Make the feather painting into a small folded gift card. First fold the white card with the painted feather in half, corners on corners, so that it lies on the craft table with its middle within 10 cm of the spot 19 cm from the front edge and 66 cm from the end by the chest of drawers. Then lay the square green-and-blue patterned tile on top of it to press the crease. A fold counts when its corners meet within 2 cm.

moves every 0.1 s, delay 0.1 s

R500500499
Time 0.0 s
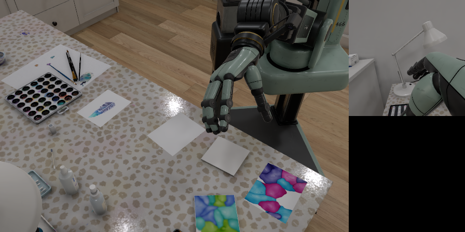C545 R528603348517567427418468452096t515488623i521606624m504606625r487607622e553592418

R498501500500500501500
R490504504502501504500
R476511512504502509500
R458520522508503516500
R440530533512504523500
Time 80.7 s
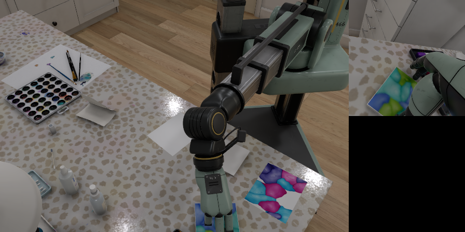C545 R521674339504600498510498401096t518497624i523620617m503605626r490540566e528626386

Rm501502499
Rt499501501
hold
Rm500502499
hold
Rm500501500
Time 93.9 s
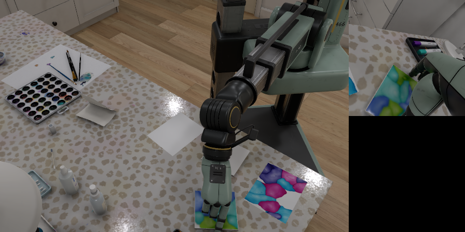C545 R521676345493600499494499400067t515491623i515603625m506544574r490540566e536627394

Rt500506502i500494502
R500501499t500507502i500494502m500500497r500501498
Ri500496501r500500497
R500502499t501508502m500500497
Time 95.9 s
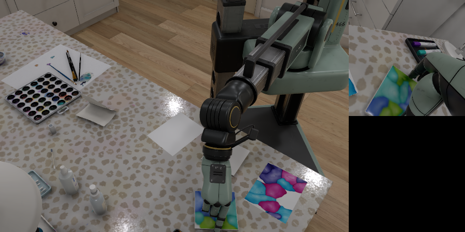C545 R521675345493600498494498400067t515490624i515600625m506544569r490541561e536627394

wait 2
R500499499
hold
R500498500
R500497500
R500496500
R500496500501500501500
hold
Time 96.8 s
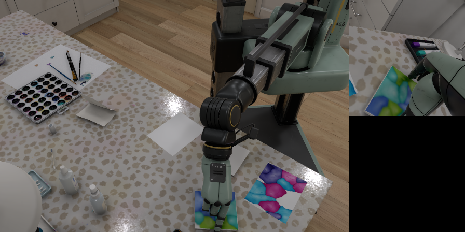C545 R521674345493600498494498400063t515492624i515597626m506544569r490541561e536626394

R500498499i501500500m500500499
Ri500501500
hold
hold
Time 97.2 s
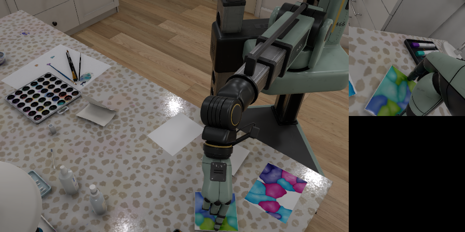C545 R520674345492600499494499400057t515497625i515595627m506544568r490541561e537625394

R500499499
R501499498t500498499i500503499m500500501r500500501
R501498496500500499500t500494499i500507498m500500504r500500503
R501498495t499491498i500509497m500500506r500500504
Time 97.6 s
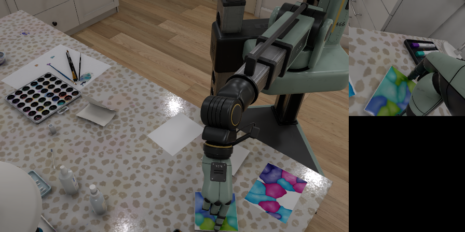C545 R521673345492600499494499400060t515495625i515596626m506544570r490541563e537625393

Ri500509497
Rt500496499r500500502
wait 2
R500501499501500500500
R500503499
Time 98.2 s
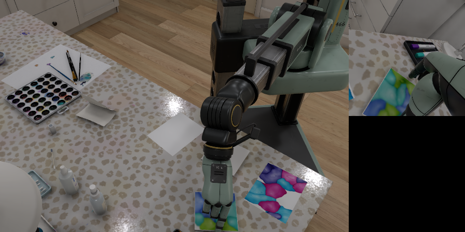C545 R521673344493600499494499400070t515488623i515601625m506544574r490540566e536625392

R500505499
R500506500
R500506500
R500506500
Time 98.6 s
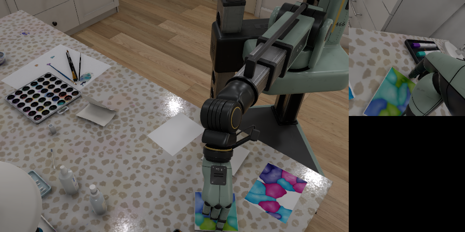C545 R521675344493600500494500400070t515488623i515601625m506544574r490541566e536626392

R500506499
R500506499
R500506499i500505498
R500500499i500506498
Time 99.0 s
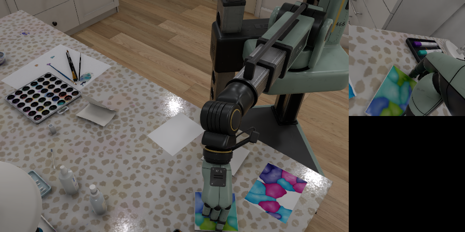C545 R521676344493600500494499400071t515486623i515602625m506544574r490541566e536627392

Ri501507498
Rt501502501
R500500500i501504499
hold
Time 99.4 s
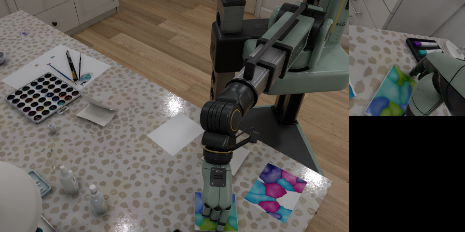C545 R521676344493600500494500400074t515487623i516608623m506544574r490541566e536627392

Rt500503501i500499500
hold
R500501499i499497501
R500502499
hold
hold
Rt501503501
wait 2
Rt501507502i501496502
R500502500i501495502
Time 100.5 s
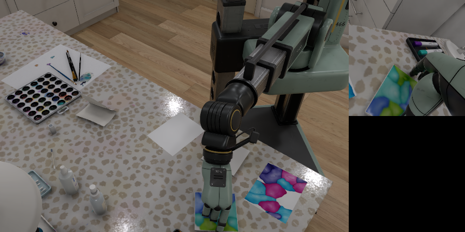C545 R521676344493600500494500400073t515487623i515606623m506544574r490541566e536627392

R500503500t501508503i501494502
hold
R500503499t501508502i500494501
Ri500495501
Rt501508502i500494501
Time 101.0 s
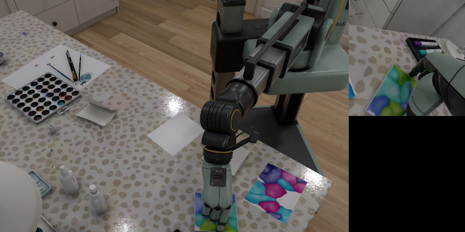C545 R521676344493600500494500400069t515489623i515603624m506544574r490541566e536627392

Rt501508502i500492502
Ri500491503
Rt501509502i500490503
Ri500489503
R500503500i500491502
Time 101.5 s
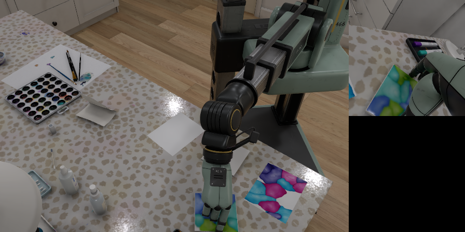C545 R521676344493600500494499400068t515490624i515602625m506544574r490541566e536627392

hold
Rt501509503i501490502
hold
Rt501510502i501488502
R500502500i501487503
R500501500t501510502i501485503
R500500500i501484503
Rt501509502i501486503
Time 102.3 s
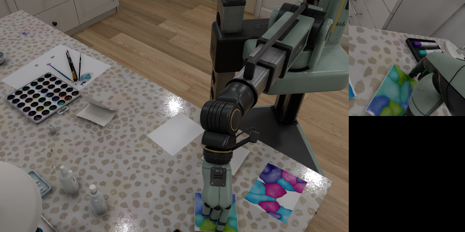C545 R521676344493600500494499400067t515490623i515600625m506544574r490541566e536627392

Rt501508502
Rt500507501i500486503
Rt500506501i500488502
hold
Rt500506501
Ri501488502
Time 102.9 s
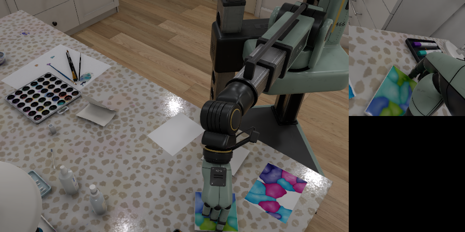C545 R521676344493600500494499400068t515489623i515599625m506544574r490541566e536627392

Rt499506501i500487502
hold
Ri500486503
R500500499i501486503
R500499499i501487502
Ri501489502
R500498500
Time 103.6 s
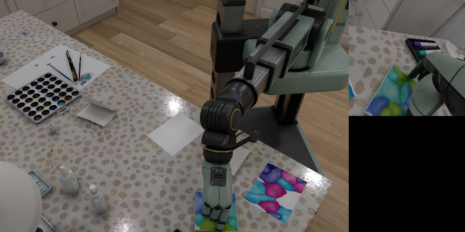C545 R521675344493600500494499400068t515489623i515599626m506544574r490541566e536627392

R500497500
R500496500
R500496499
Ri500489502
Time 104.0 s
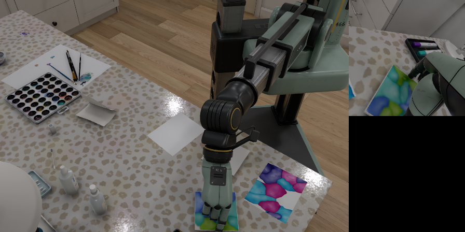C545 R521675344493600500494500400068t515489623i516599626m506544574r490541566e536626392

R500497499
hold
Rt498506501
Ri499489502
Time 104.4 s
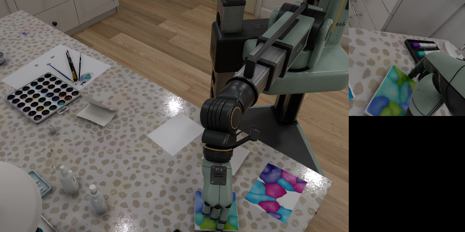C545 R521674344493600500494500400068t515489623i516599626m506544574r490541566e536625392

hold
hold
Ri500488502
R500499500t500506501
R499498502
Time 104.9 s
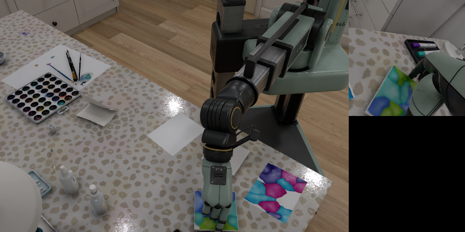C545 R521674344493600500494500400067t514489623i515599625m506544574r490541566e536625392

R496496504500501500500i501489502
R492494509
R487493515500502500500
R480493523500504500500
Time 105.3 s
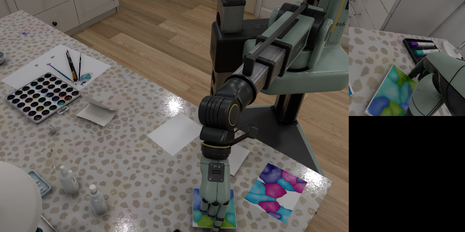C545 R518672347493600500492499400067t515489623i516599625m506544574r490541566e535624394

R473494530500506500500t500509502
R467496536500507500500t500506501
R464498539500508501500
R462498541500509501500
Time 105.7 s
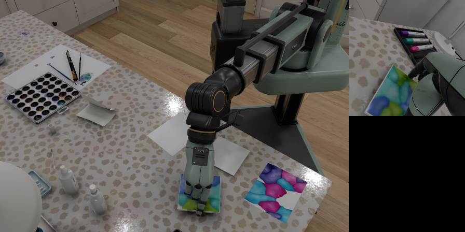C545 R507671359493600500484499401067t515489623i516599625m506544574r490541566e529623404

R462498542500509501500t500509502
R462498542500509500500t500506501
R462499542501509500500
R462499542501510500500i500489502
